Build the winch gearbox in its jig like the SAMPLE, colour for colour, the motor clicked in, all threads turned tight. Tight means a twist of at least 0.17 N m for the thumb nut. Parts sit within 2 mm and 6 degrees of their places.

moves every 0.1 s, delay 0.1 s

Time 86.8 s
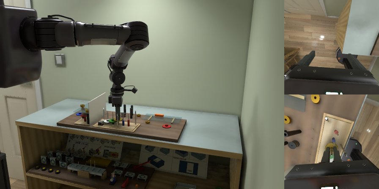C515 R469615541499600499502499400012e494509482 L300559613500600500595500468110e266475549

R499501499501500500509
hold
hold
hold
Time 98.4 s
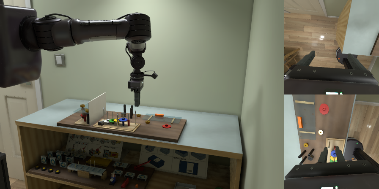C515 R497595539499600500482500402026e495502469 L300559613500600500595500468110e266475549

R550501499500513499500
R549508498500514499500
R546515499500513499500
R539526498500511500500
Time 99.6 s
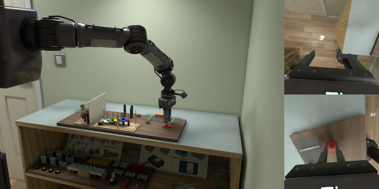C515 R532618539500600499452499412026e493512486 L301559613500600500595500468110e266476549

hold
hold
hold
R498498498
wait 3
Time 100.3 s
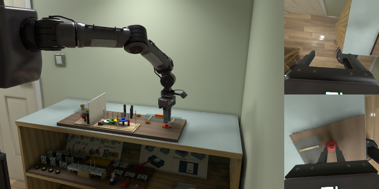C515 R532618538500600499452499412026e493512485 L301559613500600500595500468110e266475549

R498505499501500500500
R498510499
R499511499
R499509500
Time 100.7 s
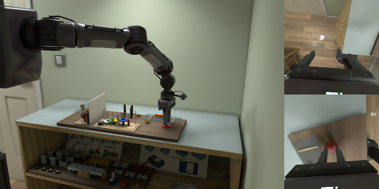C515 R531620538500600500452500412026e493513485 L301559613500600500595500468110e266475549

R499506499
R499501499
hold
R499498498500501500474
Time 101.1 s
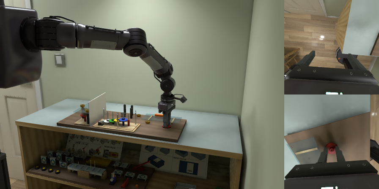C515 R531623539500600500452500412026e492515486 L301559613500600500595500468110e266475549

R499499499
hold
hold
hold
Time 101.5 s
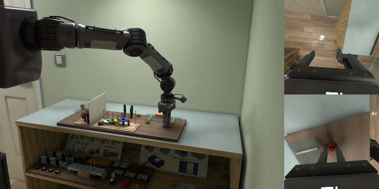C515 R531623539499600500451500413026e492515487 L301559613500600500595500468110e266475549

hold
hold
hold
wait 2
R499490499500500499500e500493501
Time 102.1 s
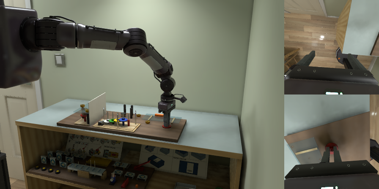C515 R531623539499600500451500413012e492515487 L301559613500600500595500468110e266475549

R498480499e502488497
R495468499e503483491
R489460497
R478458498500502500500
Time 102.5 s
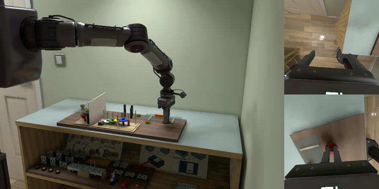C515 R531615539500600500451500413012e493510483 L301559613500600500595500468110e266475549

R467462498500504500500
R458473497500504500500
R451484497499504501500
R448493498499505501500
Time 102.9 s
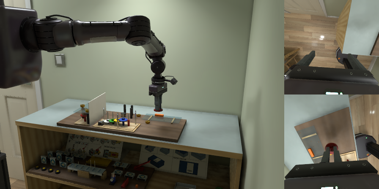C515 R517600538501600501448501415012e495504471 L301559613500600500595500468110e266476549

R449497499500505501500
R452500498500505501500e500498500
R455502497500504500500
R463505497500503500500
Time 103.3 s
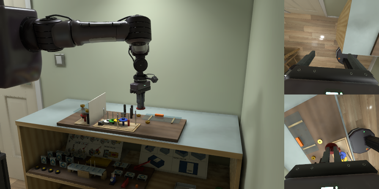C515 R496598537501600500441500419012e496504467 L301559613500600500595500468110e266475549

R472509497500503501500
R483510499
R491509499
R497505499
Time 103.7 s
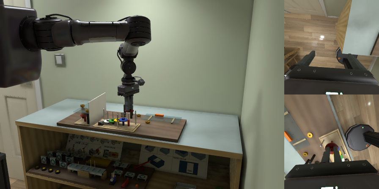C515 R483601536500600500438500422012e496505469 L300559613500600500595500468110e266475549

hold
hold
hold
hold
hold
